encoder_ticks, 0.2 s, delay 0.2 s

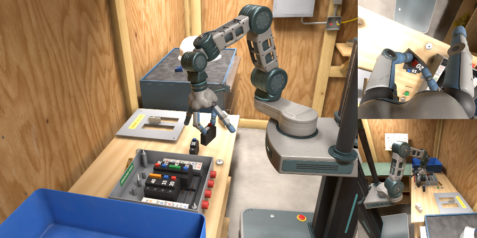R joints 50 -82 12 108 -17 68 -12, 406 87 140, -18 1 -98, 49 87 -7, 38, tips 0 -29 156, 107 0 152, 0 28 157, -107 0 152. Torso joints 564. Base. Camera 331 1069 704, 17 -87 -47, -99 -16 -6
2611,1110,2181,3274,1858,2820,1909,38,0,-29,156,107,0,152,0,28,157,-107,0,152,564,0,0,2048

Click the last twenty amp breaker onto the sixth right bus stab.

2522,1093,2150,3280,1958,2794,2360,23,0,-11,148,107,0,152,0,0,143,-107,0,151,564,0,0,2048
